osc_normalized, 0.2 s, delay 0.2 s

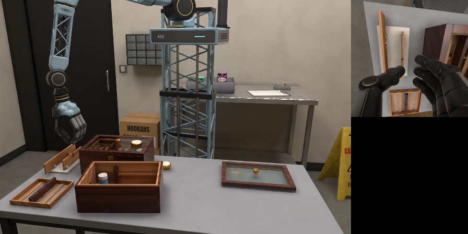R 548 -353 936, -3 14 -99, -19 97 15, 19, tips 0 -22 176, 30 20 178, 0 20 178, -30 20 178. Base. Camera 1521 529 1394, -90 -34 -28, -35 94 0

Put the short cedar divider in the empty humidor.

[-0.011, -0.012, -0.044, 0.000, 0.000, 0.000, 0.75, 0.000, 0.000, 0.000, 0.000, 0.000, 0.000, 0.000, 0.000, 0.000, 0.000, 0.000, 0.000, 0.000, 0.000, 0.000]
